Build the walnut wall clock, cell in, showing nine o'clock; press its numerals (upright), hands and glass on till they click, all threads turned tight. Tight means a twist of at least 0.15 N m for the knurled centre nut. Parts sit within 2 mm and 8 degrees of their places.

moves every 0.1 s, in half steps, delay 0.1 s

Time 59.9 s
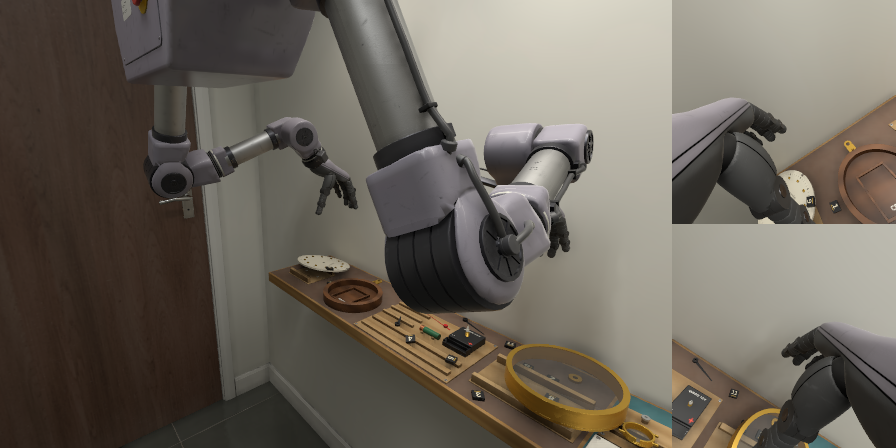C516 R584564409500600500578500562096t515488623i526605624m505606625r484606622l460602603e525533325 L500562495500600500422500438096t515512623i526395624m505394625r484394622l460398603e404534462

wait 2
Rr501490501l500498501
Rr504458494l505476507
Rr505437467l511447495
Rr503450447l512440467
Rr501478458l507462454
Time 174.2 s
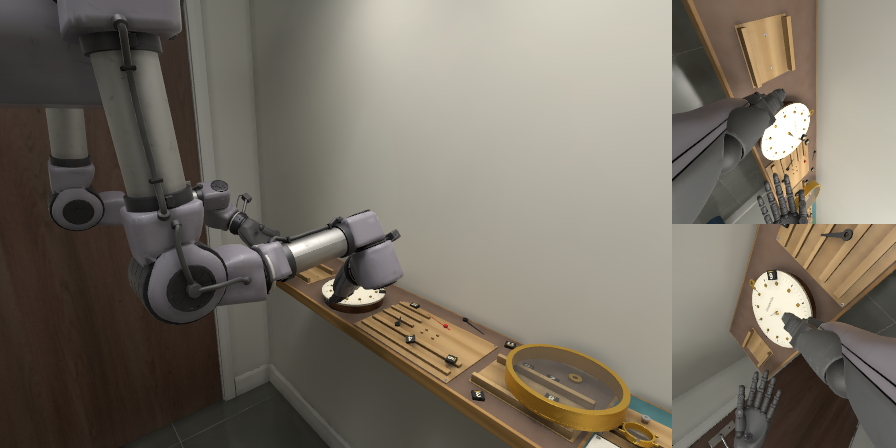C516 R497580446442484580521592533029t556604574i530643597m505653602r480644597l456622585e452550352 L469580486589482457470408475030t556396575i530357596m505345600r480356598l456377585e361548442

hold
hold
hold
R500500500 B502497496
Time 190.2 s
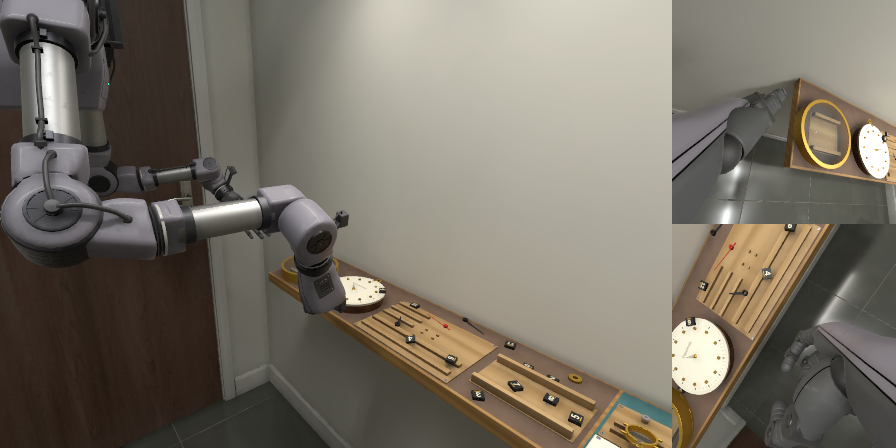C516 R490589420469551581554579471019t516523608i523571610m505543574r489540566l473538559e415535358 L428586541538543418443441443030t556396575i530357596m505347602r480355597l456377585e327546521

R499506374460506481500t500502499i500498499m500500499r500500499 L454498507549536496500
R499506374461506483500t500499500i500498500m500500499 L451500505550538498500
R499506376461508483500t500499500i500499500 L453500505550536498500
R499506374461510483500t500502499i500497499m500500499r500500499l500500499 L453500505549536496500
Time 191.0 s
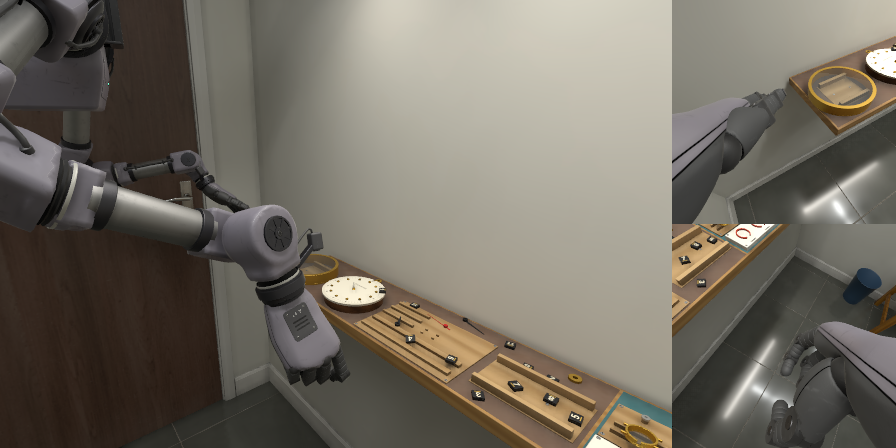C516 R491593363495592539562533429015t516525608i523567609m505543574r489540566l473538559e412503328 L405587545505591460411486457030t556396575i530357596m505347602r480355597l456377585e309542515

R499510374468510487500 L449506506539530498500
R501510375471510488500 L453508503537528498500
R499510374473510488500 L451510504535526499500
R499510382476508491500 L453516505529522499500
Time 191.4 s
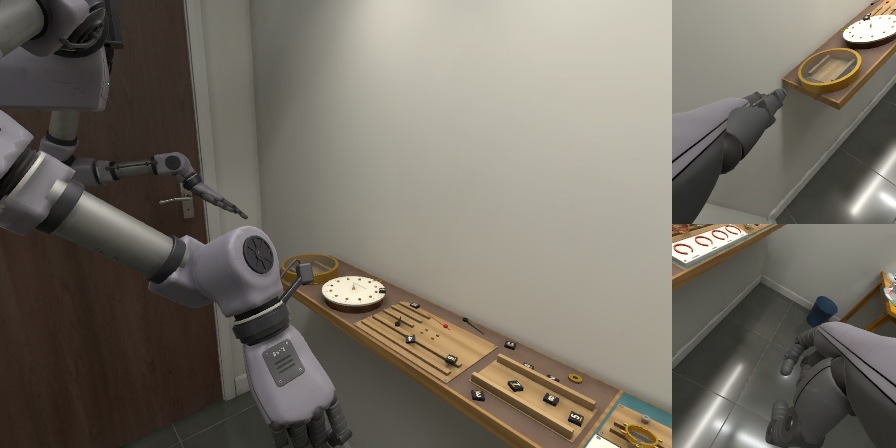C516 R492596335506598519559512420016t516525608i523568610m505543574r489540566l473538560e411496325 L395589547500599486404497474029t556396575i530357596m505347602r480355597l456377585e299537511

R500508397480508492500 L463518504523518499500
R500508418485506494500 L476520504516514499500
R500506441491504497500 L489520499510508499500
R501504466495502497500 L497514499504504501500
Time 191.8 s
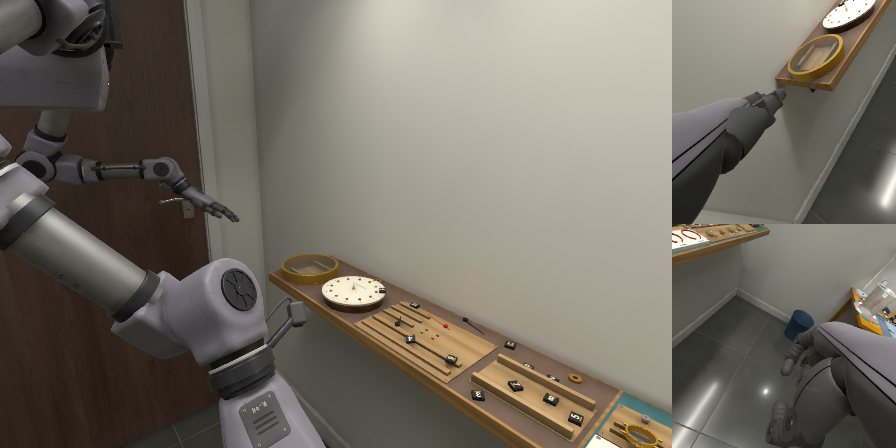C516 R492597317510599509556502417016t516525608i523568610m505543574r489540566l473538560e410497325 L389593547500600499401500484029t556396575i530357596m505347602r480355597l456377585e294534508

hold
hold
hold
hold
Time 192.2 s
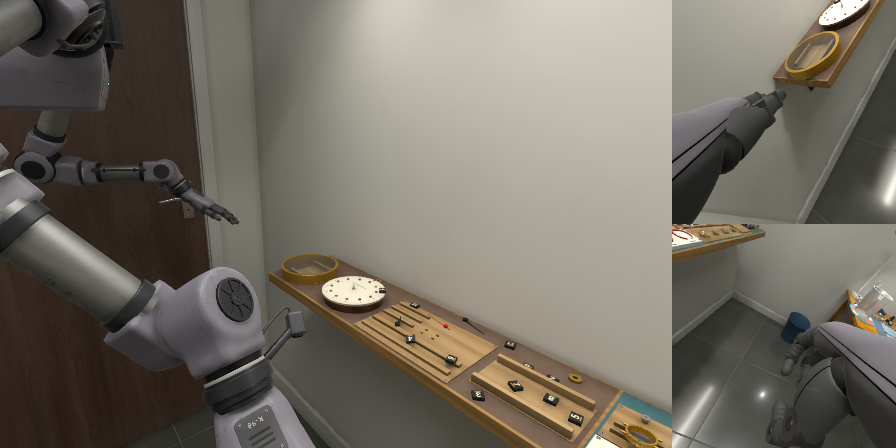C516 R492598316511599508556500417016t516525608i523568610m505543574r489540566l473538560e410498325 L389594547500600499401500484029t556396575i530357596m505347602r480355597l456377585e295534508

L500500500 B503497504
B510490513
B519481526
B529472537
B537465547
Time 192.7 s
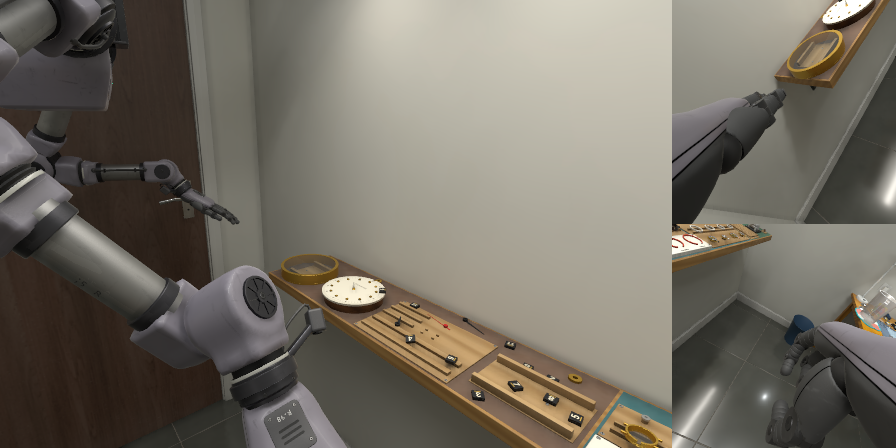C516 R502598319511599508559500419016t516525608i523568610m505543574r489540566l473538560e419498325 L390594547500600499402500481029t556396575i530357596m505347602r480355597l456377585e297534504

B543460554
B547456560
R502498499 B548455561
B549455563
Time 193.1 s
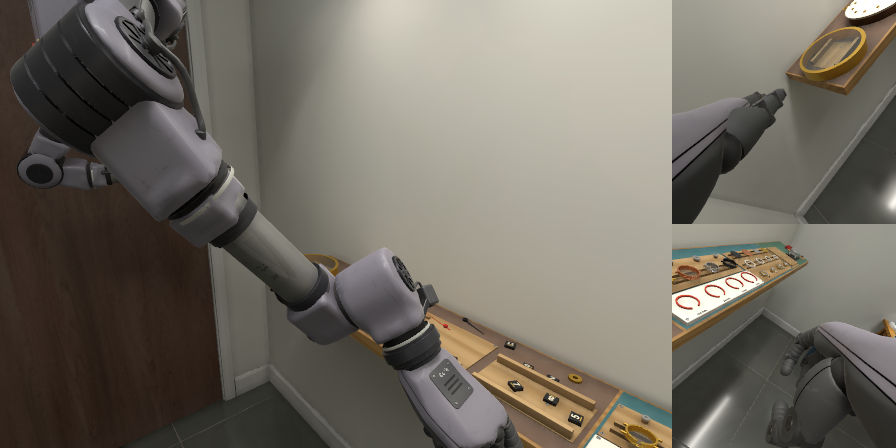C516 R548598339509599510572500431016t516525608i523568610m505543574r489540566l473538560e471498333 L399594545500600499407500464029t556396575i530357596m505347602r480355597l456377585e317534484

L503500501502500499500 B546458559
B542461554
B534468544
B527474535
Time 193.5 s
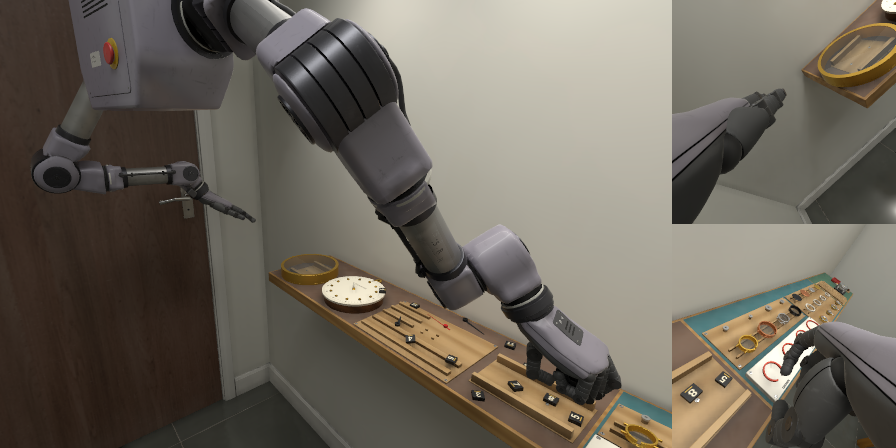C516 R589597366507599511583500444016t516525608i523568610m505543574r489540566l473538560e512498346 L408594544501600500414501449029t556396575i530357596m505347602r480355597l456377585e336534471

B518483523
B508492511
hold
hold
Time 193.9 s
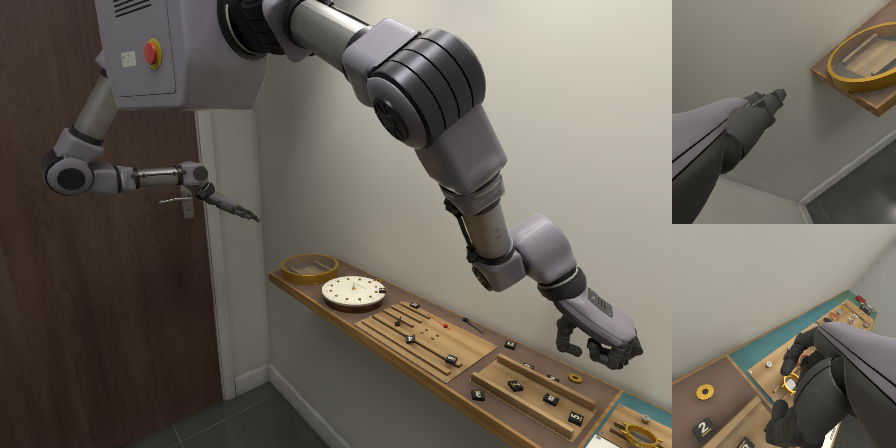C516 R602597377507599512586500448016t516525608i523568610m505543574r489540566l473538560e523498351 L411594544501600500417501444029t556396575i530357596m505347602r480355597l456377585e341534468

hold
hold
hold
hold
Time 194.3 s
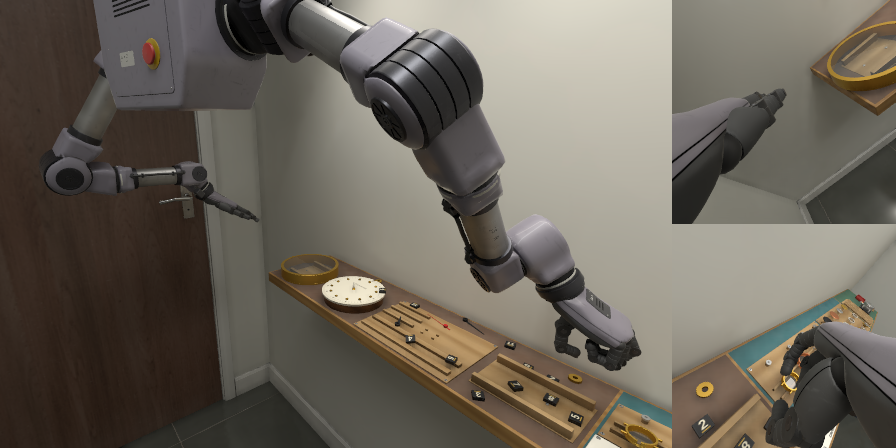C516 R601597377507599512586500448016t516525608i523568610m505543574r489540566l473538560e522498351 L410594544500600500417500444029t556396575i530357596m505347602r480355597l456377585e341534468

R506512513
R514528529
R521548552
R529560564
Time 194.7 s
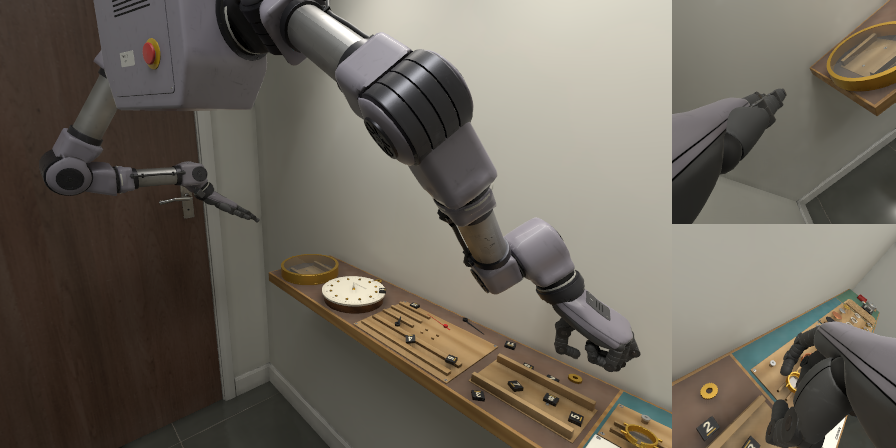C516 R603600379507599512586500448016t516525608i523568610m505543574r489540566l473538560e520505353 L410594544500600500417500444029t556396575i530357596m505347602r480355597l456377585e341534468

R533564567
R529560558
R524550541
R516538524
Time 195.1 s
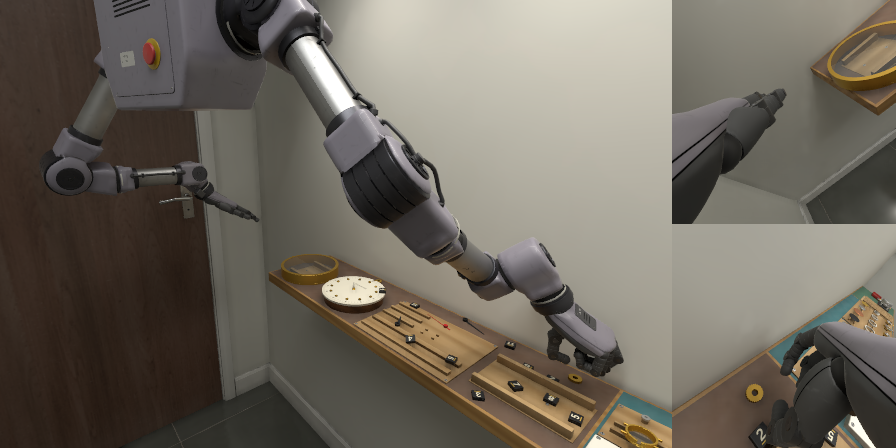C516 R609613392506599512586501449016t516525608i523568610m505543574r489540566l473538560e516527372 L410594544500600500417500444029t556396575i530357596m505347602r480355597l456377585e341534468

R509520510
hold
hold
R500500500
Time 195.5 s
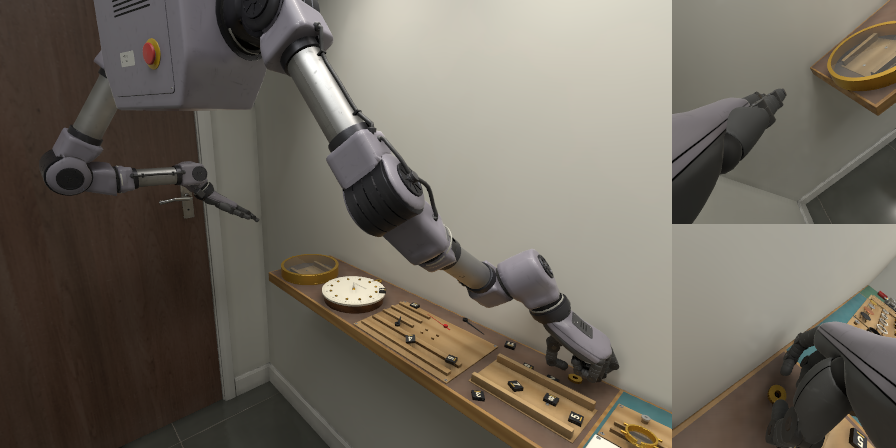C516 R611618395507599512586500448016t516525608i523568610m505543574r489540566l473538560e517531381 L410594544500600500417500444029t556396575i530357596m505347602r480355597l456377585e341534468

hold
R500500500499502496500
R499502498497502490500
R499504498496502489500
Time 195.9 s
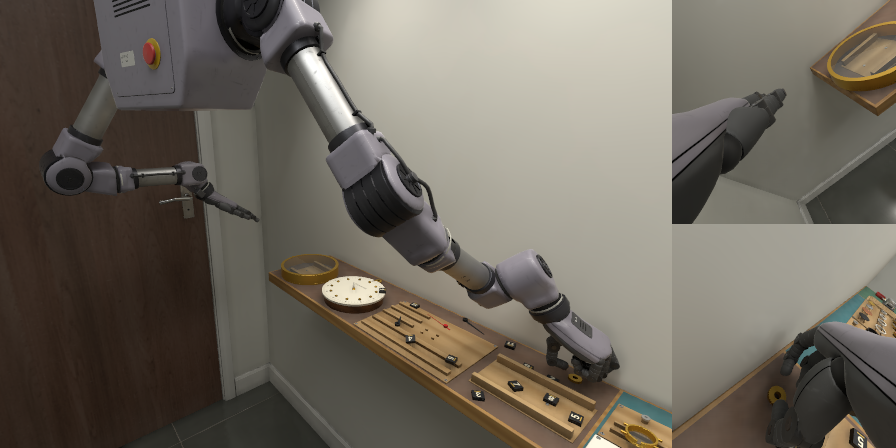C516 R611618395509599511585498448016t516525608i523568610m505543574r489540566l473538560e517532381 L410594544500600500417500444029t556396575i530357596m505347602r480355597l456377585e341534468

R499504498497502490500
R500506500498502494500
R500510500
R500512500
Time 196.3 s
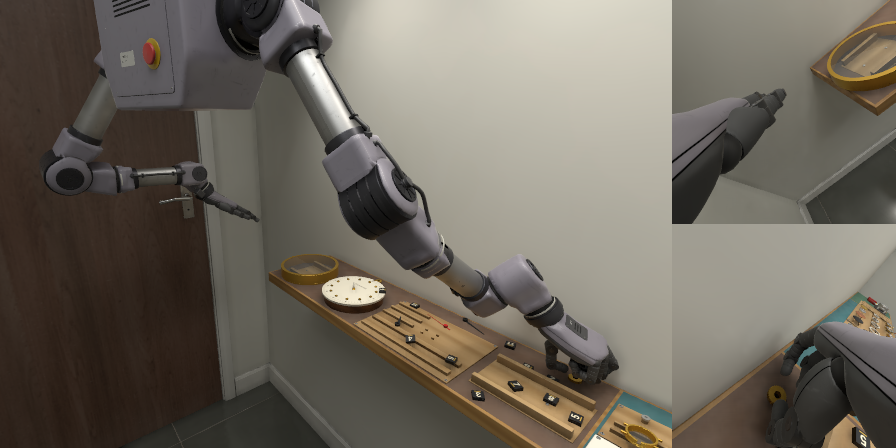C516 R611619395514599509584493447016t516525608i523568610m505543574r489540566l473538560e515533382 L410594544500600500417500444029t556396575i530357596m505347602r480355597l456377585e341534468

R500512500
R500510500
R500508500
hold
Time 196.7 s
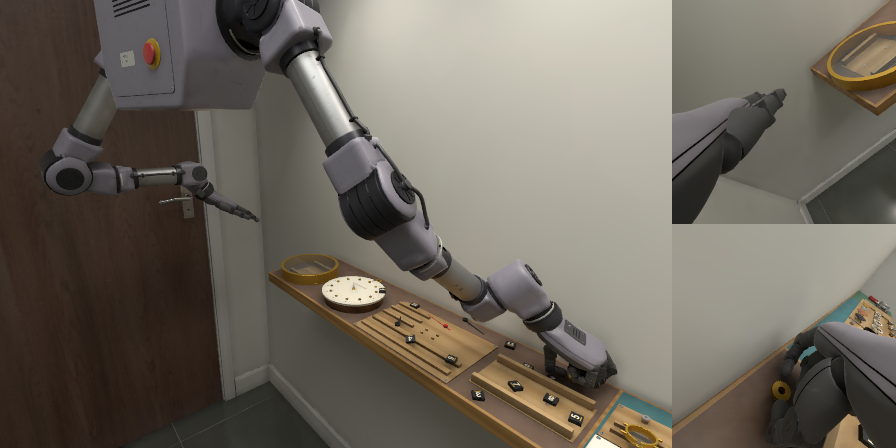C516 R611621395514599509584493447016t516525608i523568610m505543574r489540566l473538560e515534384 L410594544500600500417500444029t556396575i530357596m505347602r480355597l456377585e341534468

R500502500
hold
R500500500
Rt500501500i500499500
Rt500504500i500495500
Rt500505500
Ri500495500
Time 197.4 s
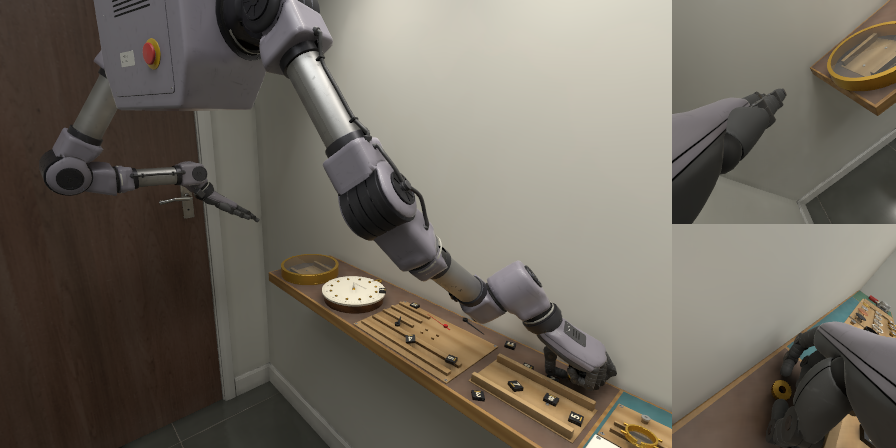C516 R611622395514599509584493447012t516527608i523565610m505543574r489540566l473538560e515534385 L410594544500600500417500444029t556396575i530357596m505347602r480355597l456377585e341534468

Ri500495500
Rt500501500i500495500
Rt500498500i500499500l500500499
Rt500501499i500498498m500500499r500500499
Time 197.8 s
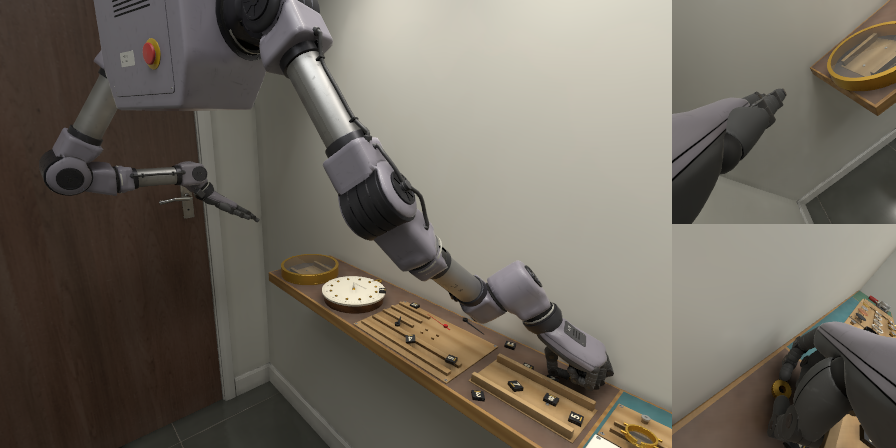C516 R611622395514599509584493447008t516529608i522561610m505543574r489540566l473538560e515534385 L410594544500600500417500444029t556396575i530357596m505347602r480355597l456377585e341534468

Rt501503498m500500497r500500497l500500497
Rt501505498i500496498
Rm500500497r500500497l500500497
Ri499495498m500500497r500500497l500500498
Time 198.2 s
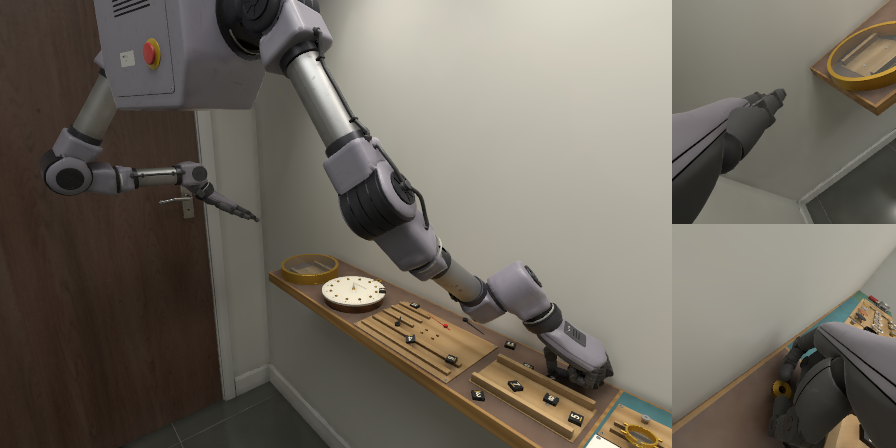C516 R611622395514599509584493447008t516529608i522561609m505543572r489540564l473538557e515534385 L410594544500600500417500444029t556396575i530357596m505347602r480355597l456377585e341534468

Rt500505499m500500497r500500497l500500498
Rt500506499i499494498m500500497r500500497l500500498
R500492500t500507498i499493497m500500497r500501497l500500498
R498482501
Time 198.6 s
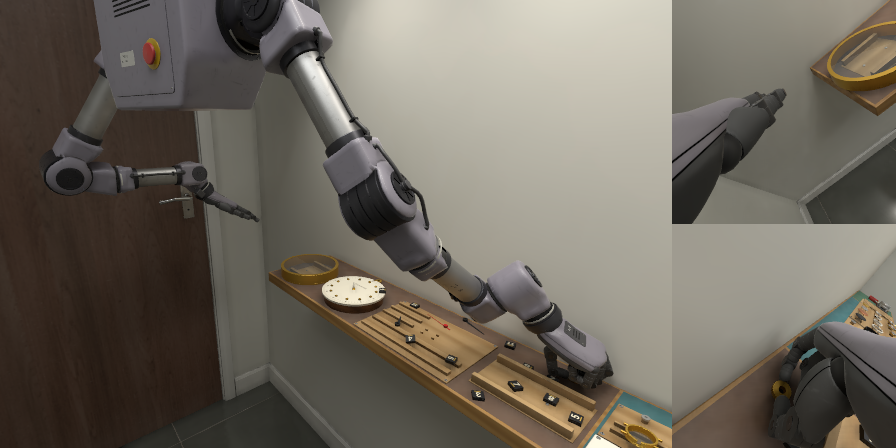C516 R611622395514599509584493447008t515529608i522561610m505543568r489540560l473538555e515534385 L410594544500600500417500444029t556396575i530357596m505347602r480355597l456377585e341534468

R483468499499500498500t501508497i499492496m500500497r500501498l500501498 L501500496
R463460502 L503500491500502500500
R430464517 L503500482500506500500
R407468537m500501498r500501499l500501499 L504500480500508500500
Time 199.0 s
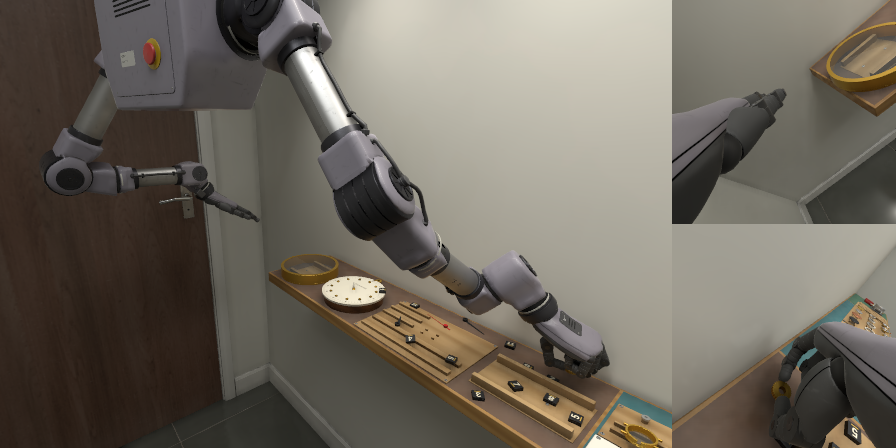C516 R607616395515598509584492447008t515529608i522560610m505544565r488541557l473538553e512531376 L410594543500600500417500445029t556396575i530357596m505347602r480355597l456377585e341534467

R389474553 L503500478500508500500
R386480556 L505500477500508500500
R387480558 L507498477500510500500
R385480559501498502500 L505498477500512500500
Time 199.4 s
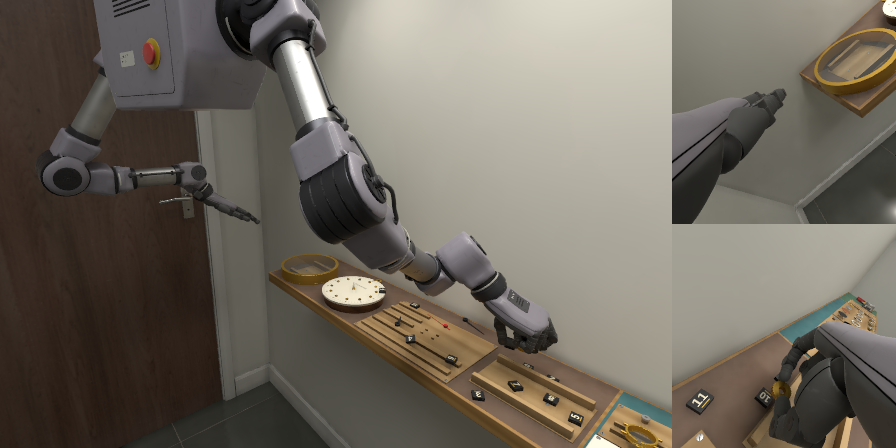C516 R583609406516598509584491447008t515529608i522560610m505545563r488542557l472539552e496531365 L412594538500600500413500450029t556396575i530357596m505347602r480355597l456377585e343534463

R392482554501488502500 L503500478500512500500
R402484549501474502500 L505500482500510500500
R426488539499452503500 L505500484498508501500
R446492528498432501500 L504500488
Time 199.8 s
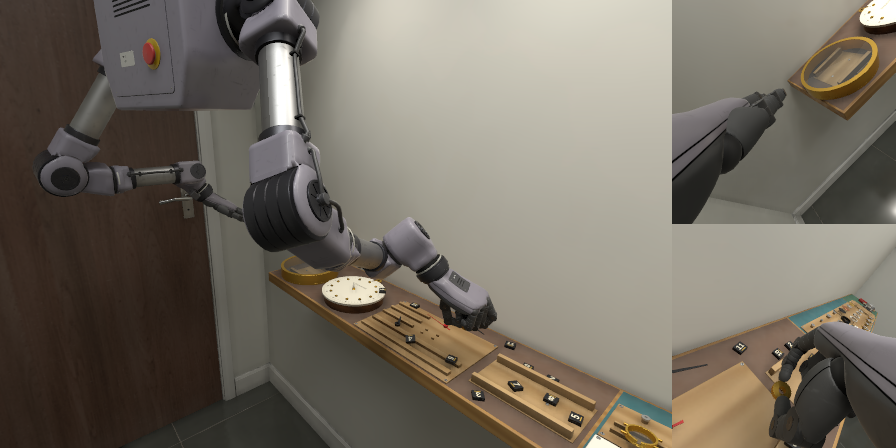C516 R562605416514599510590492458008t515529608i522560610m505545563r488542557l472539552e480531363 L412594534500600500410500457029t556396575i530357596m505347602r480355597l456377585e344534460

R459494522498422501500 L503500491500504500500
R462494519498418501500 L501500491500504500500
R466494519499416503500 L502500493500504500500
R470494516499416503500 L503500495
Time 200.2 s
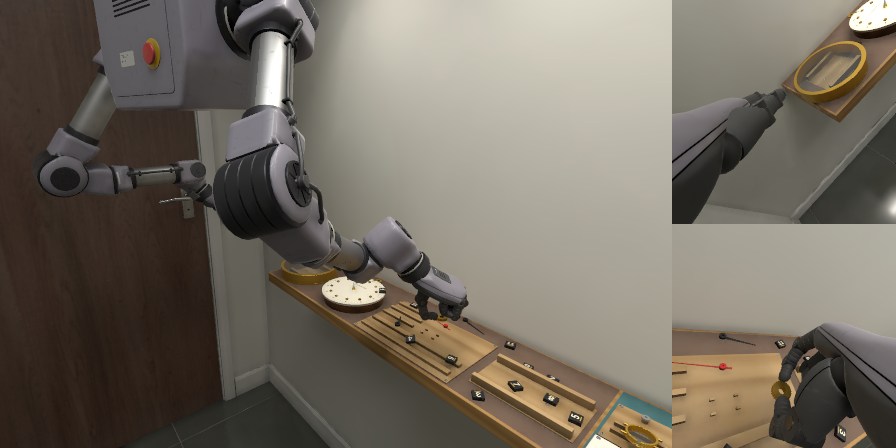C516 R553603421507599513599492511008t515529608i522560610m505545563r488542557l472539552e481521352 L413593532500600500408500460029t556396575i530357596m505347602r480355597l456377585e344534459

R473494515499418503500 L502502493500502500500
R473496515499420503500 L500500494500504500500
R474496517501424502500 L501500496
R479496513501430502500 L501500496500502500500
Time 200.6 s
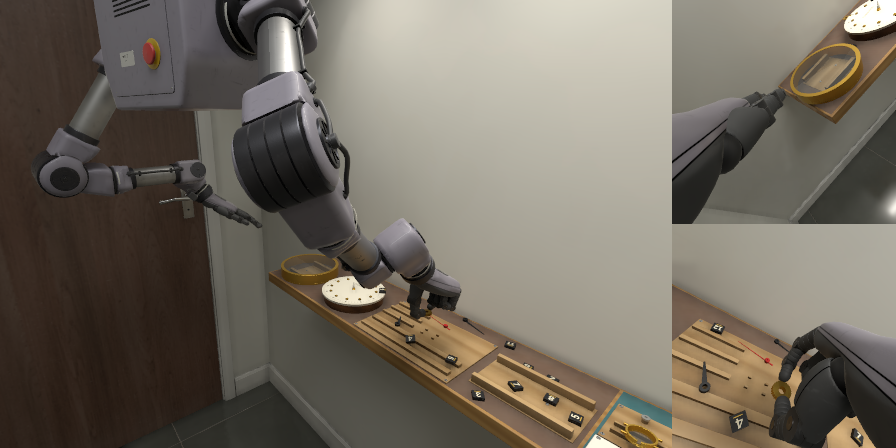C516 R547602424498599513581494558008t515529608i522560610m505545563r488542557l472539552e488514347 L413594531500600500407500462029t556396575i530357596m505347602r480355597l456377585e344534459

R481496513500432500500 L503500495500502500500
R481496513500434500500 L503500495
R479496513499436503500t502508497r500501499l500501499 L501500496500502500500
R478496511499436503500 L501500496
